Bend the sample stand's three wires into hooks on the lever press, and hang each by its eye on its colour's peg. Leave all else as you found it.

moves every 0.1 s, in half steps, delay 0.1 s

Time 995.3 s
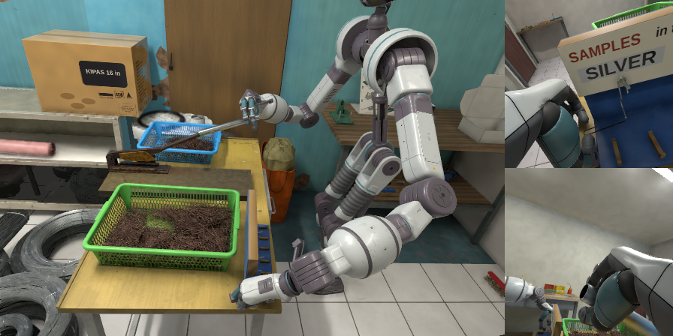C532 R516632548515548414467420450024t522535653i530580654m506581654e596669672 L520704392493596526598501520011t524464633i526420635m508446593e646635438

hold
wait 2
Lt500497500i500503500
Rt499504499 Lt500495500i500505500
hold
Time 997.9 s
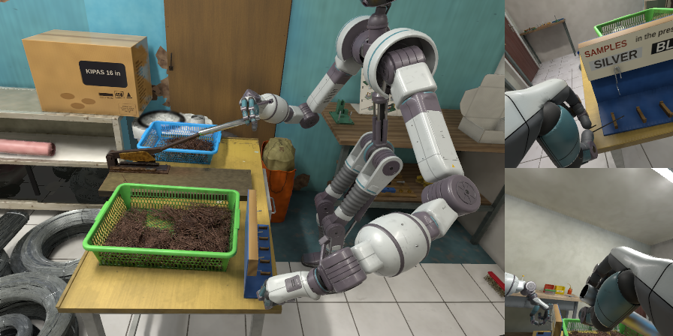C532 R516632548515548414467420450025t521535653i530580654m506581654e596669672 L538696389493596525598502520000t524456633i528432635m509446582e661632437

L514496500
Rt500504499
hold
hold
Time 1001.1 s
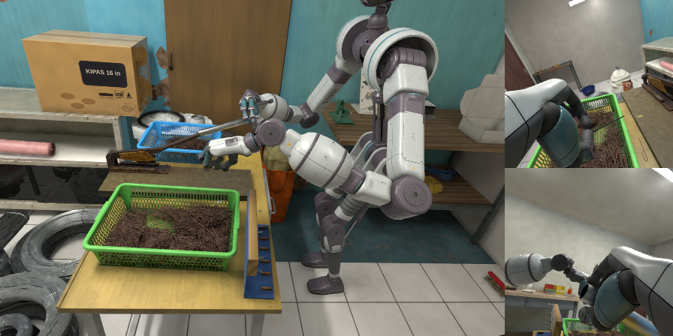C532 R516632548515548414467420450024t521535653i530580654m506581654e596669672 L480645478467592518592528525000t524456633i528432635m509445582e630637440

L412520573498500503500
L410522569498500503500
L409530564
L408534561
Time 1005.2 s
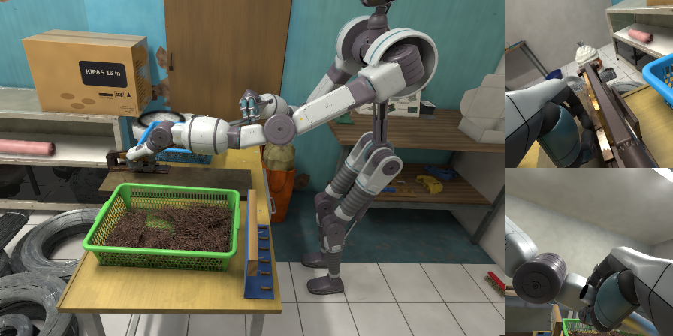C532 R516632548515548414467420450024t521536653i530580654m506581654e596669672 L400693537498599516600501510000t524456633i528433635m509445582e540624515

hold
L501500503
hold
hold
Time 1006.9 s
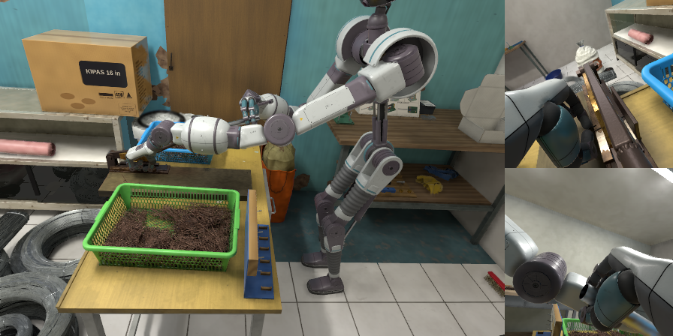C532 R516633548514548414467420450024t521536653i530580654m506581654e596669672 L400693537497599516600501510000t524456633i528432636m509445581e540623515

R514544500502498508500 Lt500502500i500499500
R517558500500498510500e536516490 Lt500503500i499496500m500500502
R519564501502498511500e541516486 Lt500505500i499492500m500501506
R519570501502500511500t499504499e541516489 Lt500508500i498489500m500500507
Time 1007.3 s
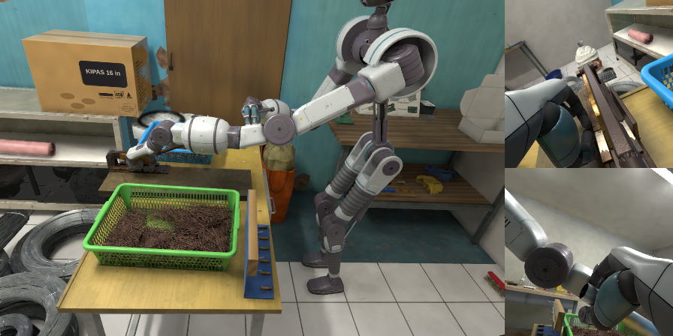C532 R519642548511549413473418450024t522536653i530580654m506581654e602671671 L400693538498599516600501510001t524458633i527430636m509445583e540624516

R517570500503500514500e537512491 Lt500507500i499491500m500500507
R516570501501498513500 L503504499499500502500t500504500m500500505
R512562501501498513500 Lt500501500
R510556500502500511500t500504499 L501500498499500502500t500499500m500500502
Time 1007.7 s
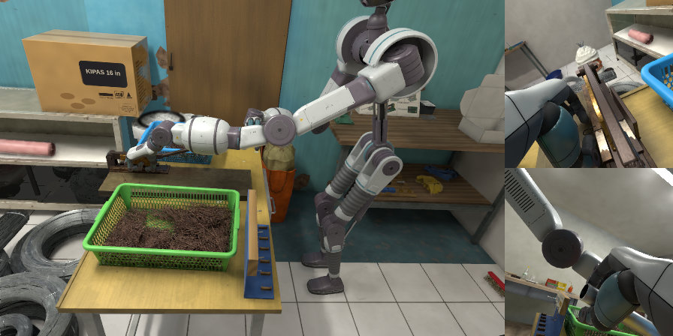C532 R522656548507549413480415451024t521536653i530580654m506581654e611675668 L400693538497599515600502510012t524465633i526419636m509446591e540624515

R510556500503500509500t501500500 L501502498499500502500
R509550501503500507500t500497500 L500502500496500502500
R506542502503500507500t500496501 L500500500
R504538501501498506500 L500498500498500503500
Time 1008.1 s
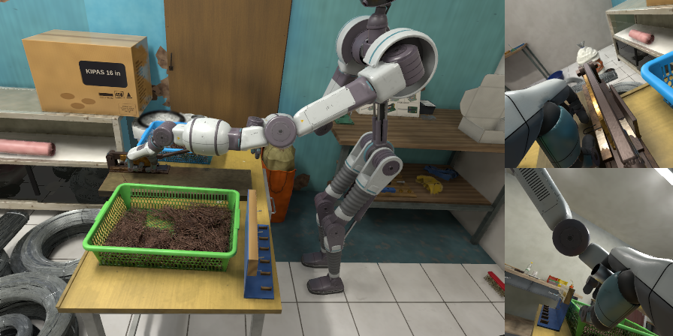C532 R523665548503550413485415450023t521537653i530582655m506581654e615676667 L400694537496599514599503510012t524465633i526419636m509446593e541625515

R506548499500498507500e517508482
R506554499500500507500
R507560497498500506500i500490499
R508566496497500508500i500485499
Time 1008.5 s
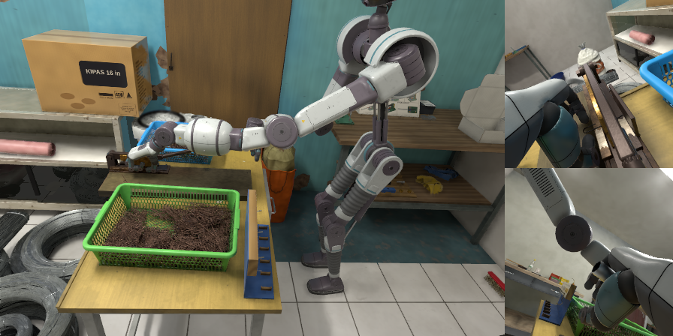C532 R523669549502552415489415448031t521535653i530593655m506581654e615676666 L401694537494599513599505510012t524465633i526419636m509446593e542626515

R509572494i500480498
R507570493493502507500i500477498
R507562493492502509500i499474497
R504558493i499473496
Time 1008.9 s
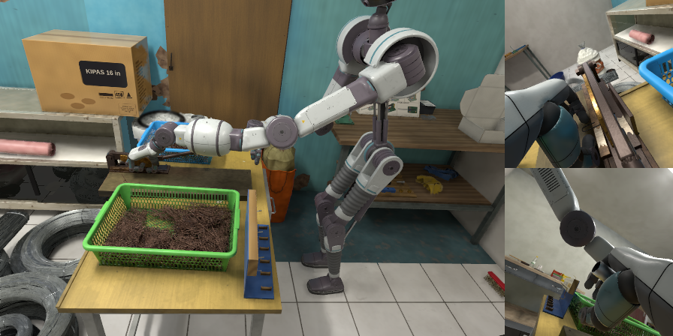C532 R524673549501554416490416447031t521535653i530592656m506581654e615676667 L401694537495599513599504510012t524465633i526419636m509446593e542626515

R504554493i499473495
R506554495490500508500i500474495
R505552496i500476495
R505550496
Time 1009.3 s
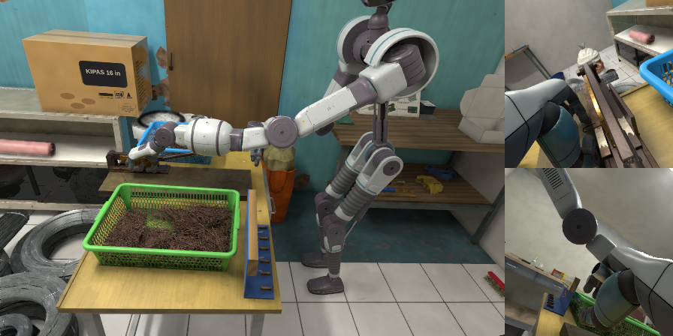C532 R524675549500554416491416446026t521535653i530582655m506581654e616676666 L401694537494599513599504510012t524465633i526419636m509446593e542626514

Ri499479495
hold
R505550496i499480495
hold
hold
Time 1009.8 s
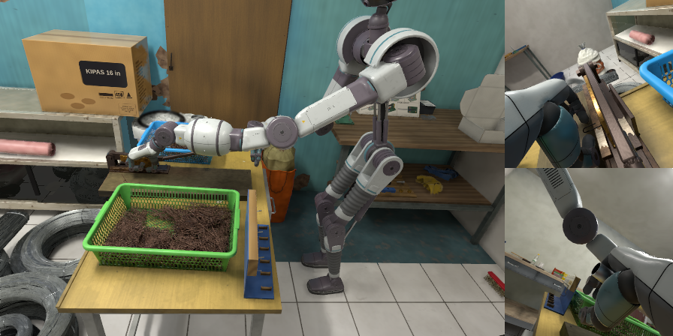C532 R524675549500555416492417445024t521535653i530579655m506581654e616676667 L401694537494599513599504510012t524465633i526419636m509446593e542626514

hold
Ri499482495 L491500499
L489500498
L489500498
Ri500484496
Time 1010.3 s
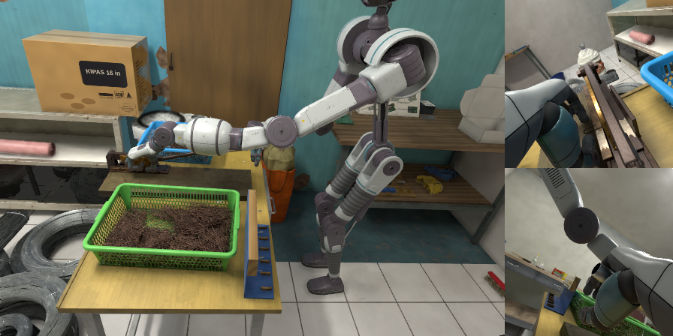C532 R524675549500555416492417445023t521535653i529578654m506581654e616676667 L401693537494599513599505510012t524465633i526419636m509446593e541626515

Ri500485497
hold
R505548496488500504500i500486497
R504530498487500501500
R502506497488500497500
R499482497487500494500i500486497e515508478
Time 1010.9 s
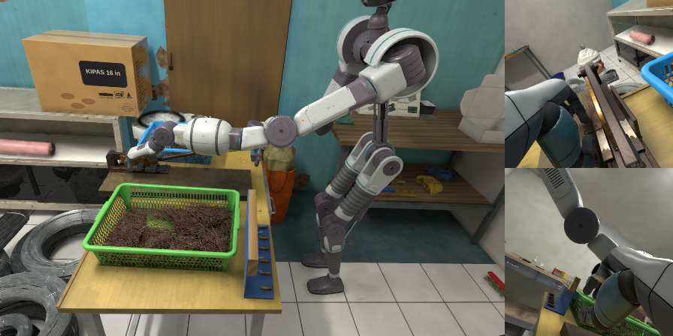C532 R524674549501555417491417445023t521535653i530577654m506581654e615676667 L400694537494599513599504510012t524465633i526419636m509446593e541625515

R498464499487500494500i500491498e510504482
R497462501489500495500i500498500e507500486
R500476500i500510502e504498491
Ri500513503e507500493
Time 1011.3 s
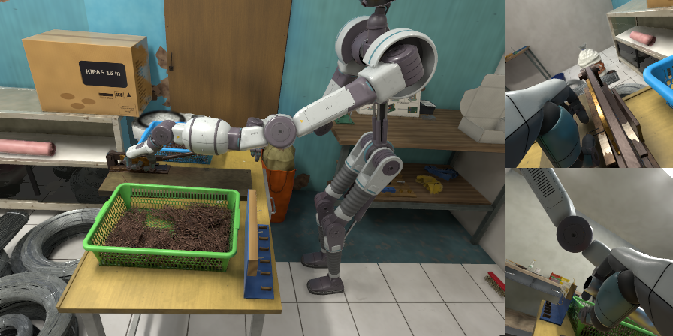C532 R523668548503552414487415448018t521535653i530566652m506581654e615676667 L399692537494599513599505510012t524465633i526419636m509446593e541625514

Ri500512502
hold
hold
hold
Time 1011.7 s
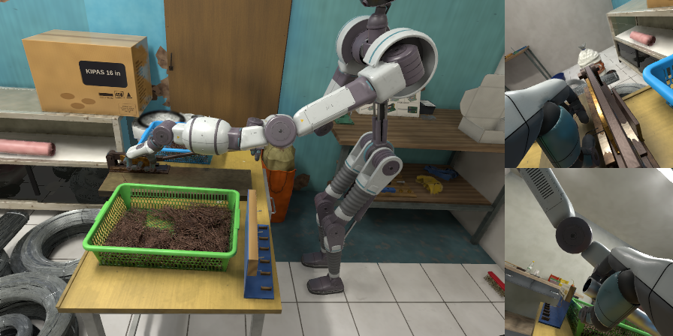C532 R523667548503551414487415449024t521535653i530580654m506581654e615676666 L399692537494599513599505510012t524465633i526419636m509446593e541625515

hold
hold
L504510501
L506512502
L509514501
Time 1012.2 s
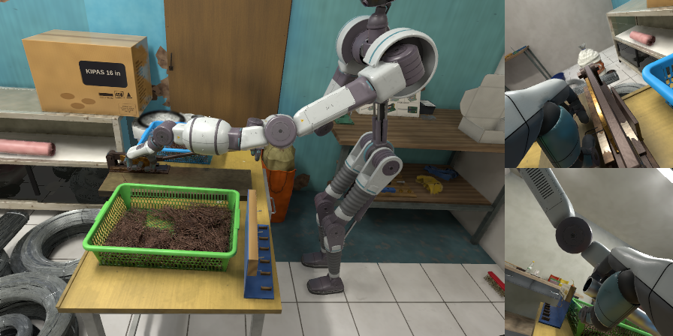C532 R523667548503550414487415450025t521535653i530580654m506581654e616676666 L400693537494599513599505510012t524465633i526419636m509446593e541625515

L507510500
hold
hold
L502506501
hold
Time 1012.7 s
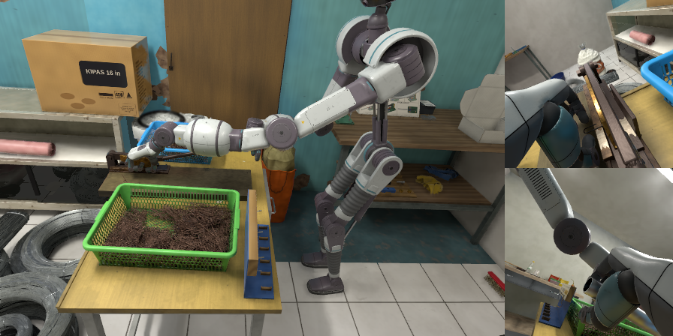C532 R524667548503550414487415450025t521535653i530580654m506581654e616676666 L401694537494599513599505510012t524465633i526419636m509446593e542626514

R500502500 Lt500498500i500503500
R500500500 Lt500496500i500505500
Lt500496500i500505500
R500498500 Lt500497500i500505500
R500496500499500497500 Lt500498500i501505500
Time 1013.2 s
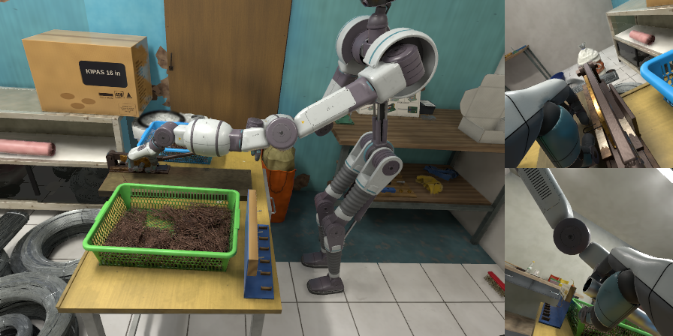C532 R523667548503550414487415450025t521535653i530580654m506581654e615676666 L401694537494599513599505510007t524462633i526423636m509446593e542626514

R500494500 Lt500498500i501505500
R500492500 Lt500497500i501505500
R500490500501500498500 Lt500496500i500501500
R497482501501500496500 Lt500496500
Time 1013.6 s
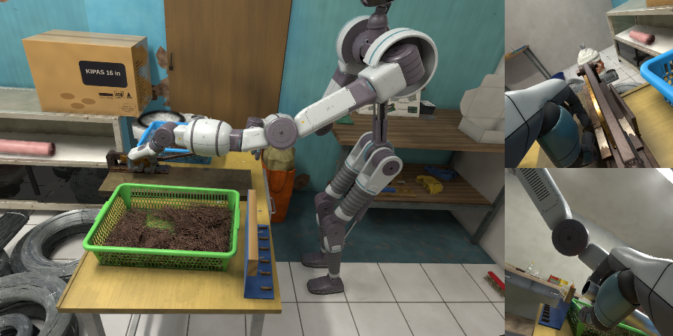C532 R523666548504550414486415450025t521535653i530580654m506581654e615676666 L401694537494599513599505510001t524459634i527428636m509446593e542626514

R496472499500500493500 Lt500495499
R493454500500500493500t501502499 Lt500496500
R489432502501500488500t501505499 Lt500500499i500501499
R484418502502500487500t501506499e457486517 Lt501499499i501504498m500500498
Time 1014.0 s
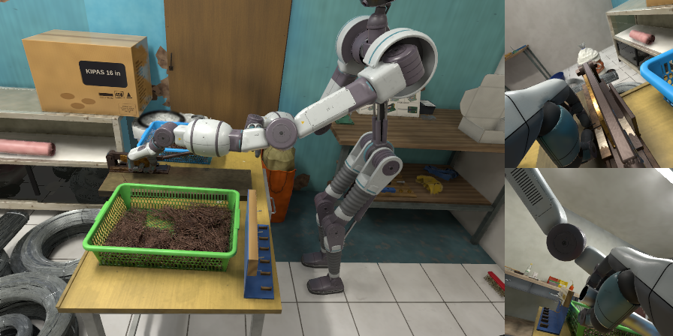C532 R523661548506550414482415450029t521531654i530580654m506581654e613675668 L401694537494599513599504510000t524454633i527428636m509446593e542627514

R480408501502500482500t501507499e447482517 Li501505498m500501496
R474400499502500482500t500507499e437478518 Lt501498499
R470396501502500482500t500508499e429472519 Lt500497499m500500496
R468404500502500482500 L500502500m500500496
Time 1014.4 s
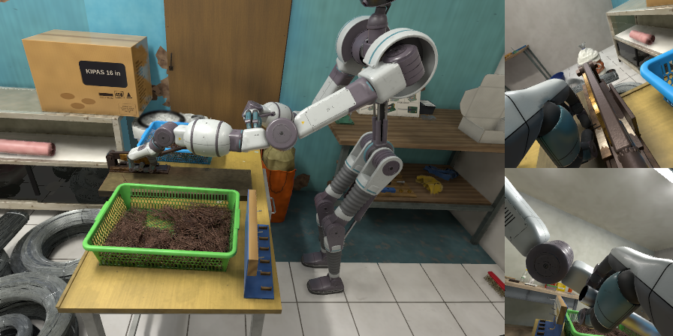C532 R519643548511549414473418450028t522532653i530580654m506581654e603672671 L401694537494599513599505510000t524455633i528430635m509447589e542627514

R468414500501500484500t500507499 L500498500m500500496
R473428501502500487500 L500492500m500500496
R478446500501500488500t500506499 L500486500
R483462500 L501486496m500499497
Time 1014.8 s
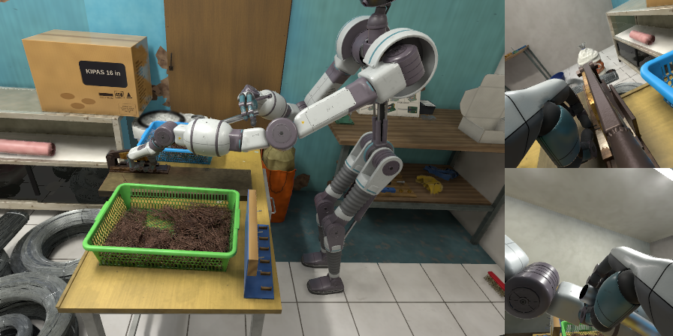C532 R514625548517548414464422449025t522535653i530580654m506581654e590666673 L401693537494599513599504510000t524454633i528430635m509446585e542627514

R490478500501498496500t500506499 L503490485
R494490501 L503498471
L503500456
R497498501 L502494448
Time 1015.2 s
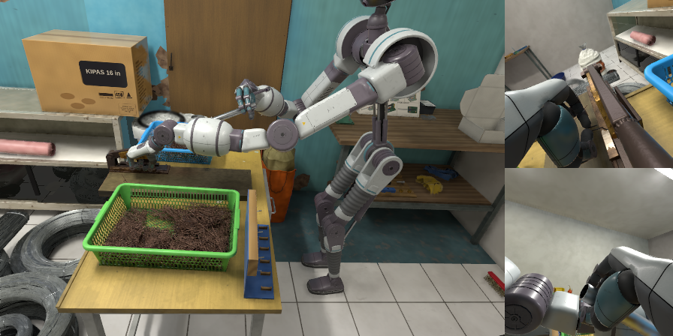C532 R512620548519547414461423449024t522536653i530580654m506581654e586664674 L401691534494599513599505510000t524454633i528430635m509445582e543627511

Rt499505499 L503486442
L503482449e506492463
Rt499504499 L503484456
L501490470
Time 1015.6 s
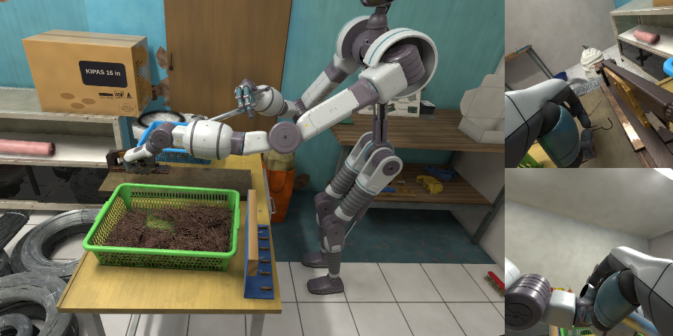C532 R511620548519547414461423449024t521536653i530580654m506581654e586664674 L402689524494599513599505510000t524454633i528430635m509445582e544626505

L500496486
hold
hold
hold
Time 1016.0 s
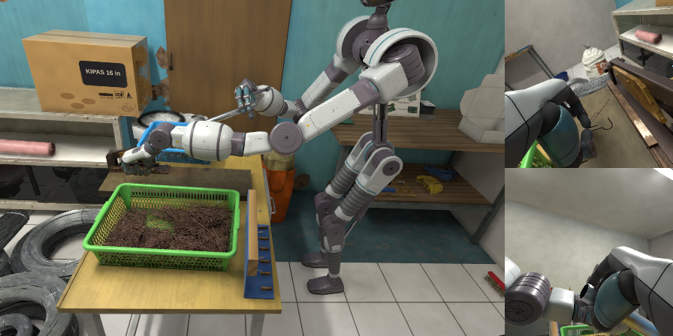C532 R511620548519547414461423449024t521536653i530580654m506581654e586664674 L402687520494599513599505510000t524454633i528430635m509445582e544625502

hold
Rt500503500
R499500502 L500500500
L498496499
L497496501
L497496501
Rt500505499
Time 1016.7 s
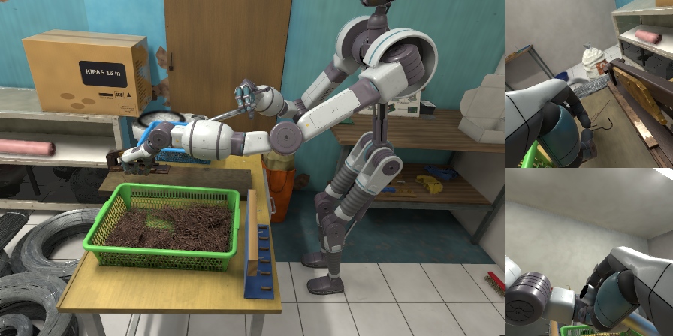C532 R512620548519547414461423449025t521535654i530580654m506581654e586664674 L401686520494599513599505510000t524454633i528430635m509445582e544625502

hold
hold
L517484492500502500500
L535466485500506500500
L554446474501508498500
